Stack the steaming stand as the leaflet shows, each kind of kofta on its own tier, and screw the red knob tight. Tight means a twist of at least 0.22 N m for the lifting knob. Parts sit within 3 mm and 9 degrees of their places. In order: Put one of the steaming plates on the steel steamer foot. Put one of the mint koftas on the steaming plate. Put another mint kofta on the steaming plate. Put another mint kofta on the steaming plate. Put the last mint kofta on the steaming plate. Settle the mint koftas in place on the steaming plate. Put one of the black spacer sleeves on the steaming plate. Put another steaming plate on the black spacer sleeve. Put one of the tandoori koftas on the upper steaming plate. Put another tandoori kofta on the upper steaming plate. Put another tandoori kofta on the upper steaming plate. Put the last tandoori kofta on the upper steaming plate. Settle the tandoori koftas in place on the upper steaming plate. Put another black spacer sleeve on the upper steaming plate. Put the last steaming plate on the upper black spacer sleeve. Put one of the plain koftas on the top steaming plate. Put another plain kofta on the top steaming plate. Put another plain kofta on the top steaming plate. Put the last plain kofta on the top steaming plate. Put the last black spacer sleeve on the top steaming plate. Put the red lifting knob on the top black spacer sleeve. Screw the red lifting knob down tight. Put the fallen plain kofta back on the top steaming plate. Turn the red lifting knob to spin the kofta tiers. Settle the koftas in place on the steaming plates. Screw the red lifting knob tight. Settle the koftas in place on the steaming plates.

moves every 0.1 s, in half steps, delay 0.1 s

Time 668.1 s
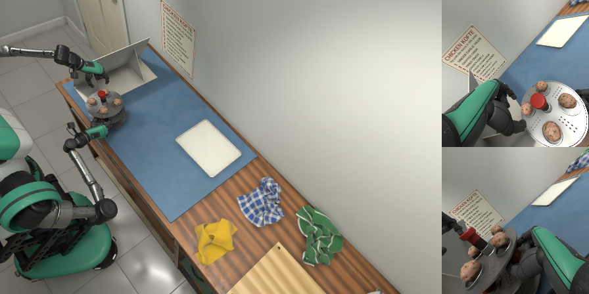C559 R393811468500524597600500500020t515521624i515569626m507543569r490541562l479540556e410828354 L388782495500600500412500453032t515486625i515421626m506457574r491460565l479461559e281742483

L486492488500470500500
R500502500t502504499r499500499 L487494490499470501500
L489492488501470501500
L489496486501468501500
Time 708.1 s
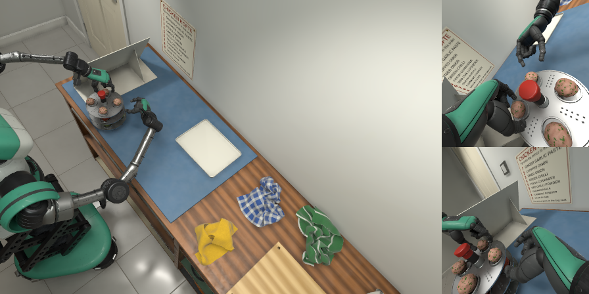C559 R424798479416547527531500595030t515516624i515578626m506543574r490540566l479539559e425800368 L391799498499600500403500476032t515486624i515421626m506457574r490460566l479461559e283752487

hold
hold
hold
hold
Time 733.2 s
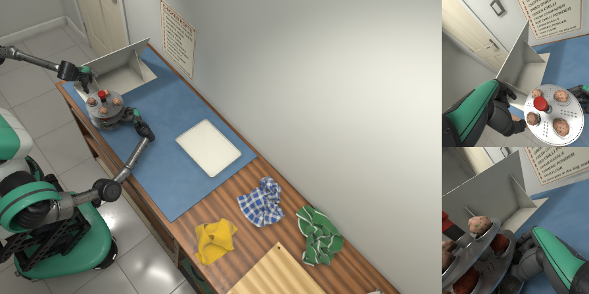C559 R408824485407531522523500597020t515522624i515570626m506544569r490541562l479540556e414813373 L381775484500600500500500400032t514486624i515420626m507457574r490459566l478461559e296729476

Rt500499500i500501500
Rt500499500i500502500
Rt500498500i500502500
Rt500498500i500503500
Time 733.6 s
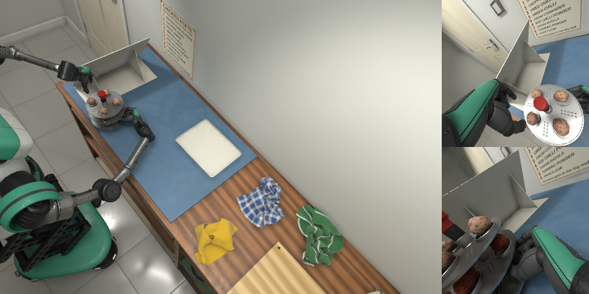C559 R408824485407531522523500597022t515521624i515571626m506544569r490541562l479540556e414813373 L381775484500600500500500400032t514486624i515420626m507457574r490459566l478461559e296729476

Rt500495500i500507500m500500501r500500501l500500501
Rt500496500i500505500m500500502r500500502l500500502
Rm500500504
Rr500500502
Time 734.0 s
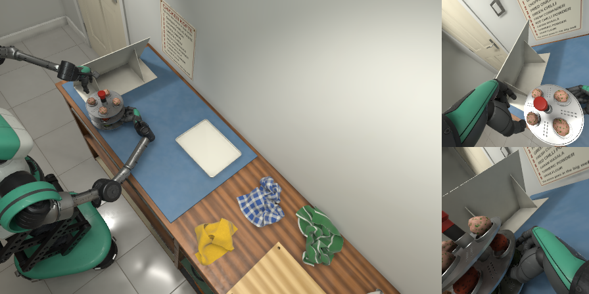C559 R408824485407531522523500597029t514517624i515577626m506544571r490541563l479540557e414813373 L381775484500600500500500400032t514486624i515420626m507457574r490459566l478461559e296729476

Rr500500502l500499501
hold
hold
R510500496m500499501l501500501 L503500503500508500500
R520500495 L504500507500518500500
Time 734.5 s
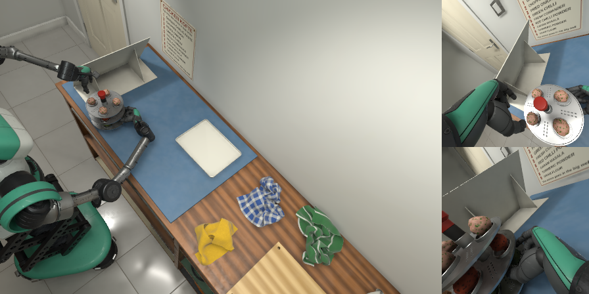C559 R408824485407531522523500597030t514516624i515577626m506544573r490541565l478539559e414813373 L381775484500600500500500400032t514486624i515420626m507457574r490459566l478461559e296729476

R527498493 L505500511500526500500
R527498493r500499501 L505500514500532500500
R528498492500502500500 L505500514500534500500e473512509
R531498492500504500500 L505500514501534499500e472512508
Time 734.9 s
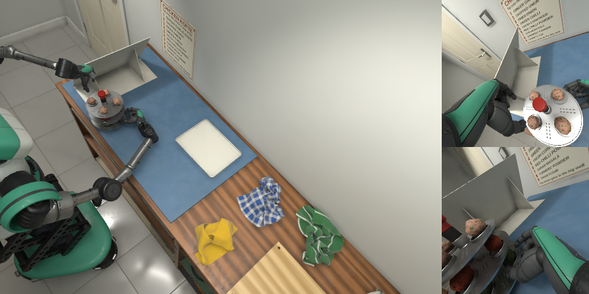C559 R414824483407531522523500597029t514516624i515577626m506543574r490540566l479539559e415811374 L382775487499600500481499402032t514486624i515420626m507457574r490459566l478461559e294732478

R530498491500504500500 L507500513500534497500
R530498491500506500500 L507502513499534499500
R528496492500508500500 L508502514500534500500
R523496492499508499500 L508502514500534500500
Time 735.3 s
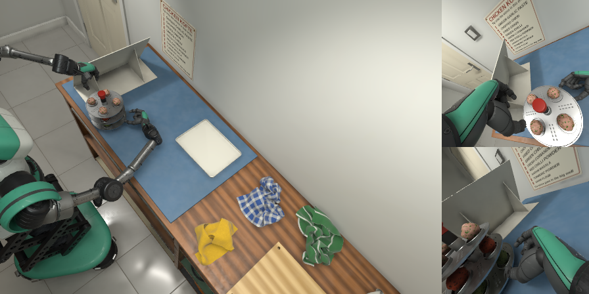C559 R420823482408531525527500596029t514516624i515577626m506543574r490540566l479539559e416810374 L383775490499600499458499409032t514486624i515420626m507457574r490459566l478461559e289735480

R513498496 L508502511501534499500
R504498499500502500500 L508502511501534499500
L508506511500534500500
L510506510499534499500e486514505
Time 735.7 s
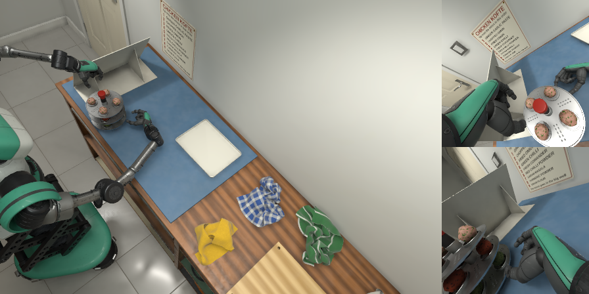C559 R422823481409531528529501596029t514516624i515577626m506543574r490540566l479539559e417810372 L385776492499600500438500422032t514486624i515420626m507457574r490459566l478461559e285739482

L510508510499534499500
L510508510501534499500
L511512509500534500500
L513512510500534500500
